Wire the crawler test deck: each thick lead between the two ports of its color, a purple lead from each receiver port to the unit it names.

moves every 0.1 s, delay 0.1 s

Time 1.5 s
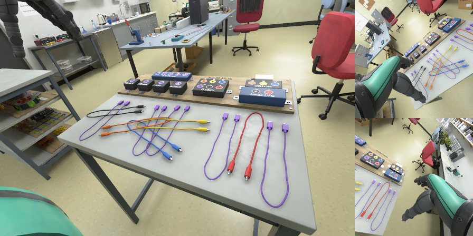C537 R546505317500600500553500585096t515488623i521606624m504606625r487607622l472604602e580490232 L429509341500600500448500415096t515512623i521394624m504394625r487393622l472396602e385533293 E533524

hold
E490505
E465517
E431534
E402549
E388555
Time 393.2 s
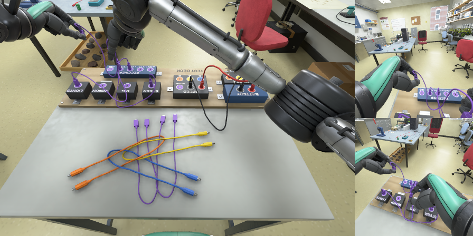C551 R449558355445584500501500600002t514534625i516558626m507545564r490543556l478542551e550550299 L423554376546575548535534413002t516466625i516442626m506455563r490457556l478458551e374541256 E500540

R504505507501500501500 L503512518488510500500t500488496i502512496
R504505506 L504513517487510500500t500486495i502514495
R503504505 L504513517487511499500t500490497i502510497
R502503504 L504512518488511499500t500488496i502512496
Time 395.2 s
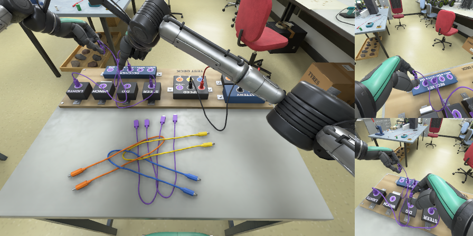C551 R452569361445583501501500600002t514534625i516558626m507545564r490543556l478542551e552555298 L426574390556583503507499400003t516466625i516441626m506455563r490457556l478458551e392544281 E500540

R501521500500501500500 L500521500
R501518500 L501518500500500501500
R501514500 L501514500
R500511499 L501511499
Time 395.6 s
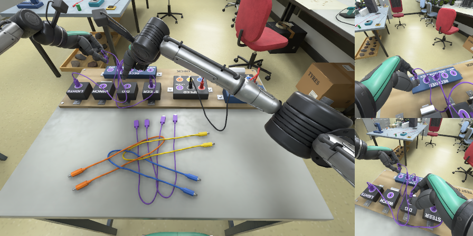C551 R452578361445584501502500600002t514534625i516558626m507545564r490543556l478542551e553560297 L426582390556583503507499400003t516466625i516441626m506455563r490457556l478458551e393548281 E500540

R500506499 L500506500
hold
hold
hold
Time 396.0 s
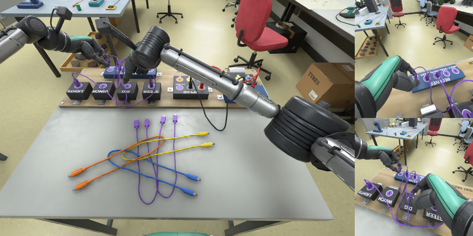C551 R452581361445584501502500600002t514534625i516558626m507545564r490543556l478542551e553561296 L426585390555583503507499400003t516466625i516441626m506455563r490457556l478458551e393549281 E500540

hold
hold
L501499499
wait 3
R500502500498501500500 L499501499498497499500
R500504500497503500500 L499502499496494497500
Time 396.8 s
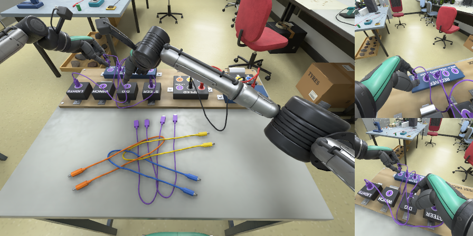C551 R452581361445584501502500600002t514534625i516558626m507545564r490543556l478542551e553561296 L426585390555583503507499400003t516466625i516441626m506455563r490457556l478458551e393549280 E500540

R499505500496504500500 L500502499495492497500
R499505500497504500500 L500502499495491497500
R500504500 L500502499495491497500e497495499
R500504500499501500500 L500503499495492497500
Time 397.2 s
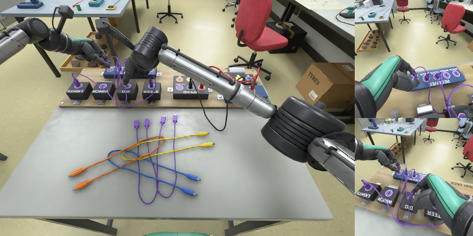C551 R451583361445584500506504600002t514534625i516558626m507545564r490543556l478542551e551561296 L426586390558581504516493402003t516466625i516441626m506455563r490457556l478458551e393549280 E500540

R500503500 L500502500497495498500
R500503500 L500503500
R500503500 L500504500
Rt502512497i502488496l500499501 L500504500
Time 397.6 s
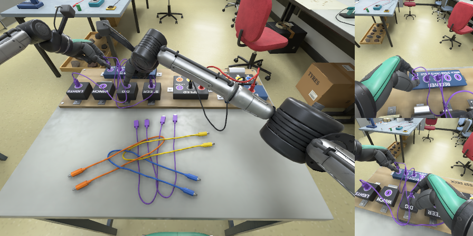C551 R451584361445584500507505600002t514534625i516558626m507545564r490543556l478542551e551562296 L426587390560580505524488404003t516466625i516441626m506455563r490457556l478458551e392548280 E500540

Rt501514496i502486495
Rt501516496i502485495m500500499
Rt502517495i503483494l501500499 Li501511496
Rt502519494i503481493
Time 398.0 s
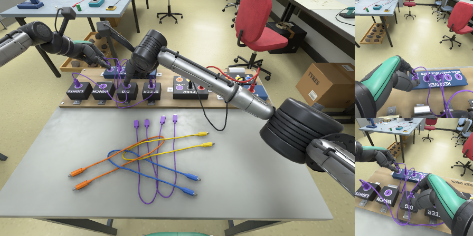C551 R451584361445584500507505600002t514534625i516558626m507545563r490543556l478541552e551562296 L426588390560580505523488404003t516466625i516441626m506455563r490457556l478458551e392548280 E500540

R500502500t503520493i504479492 L500501500t500488497i502513496
Lt500486495i502515495
Lt500484495i503516494m500500499
Lt500483494i503518493
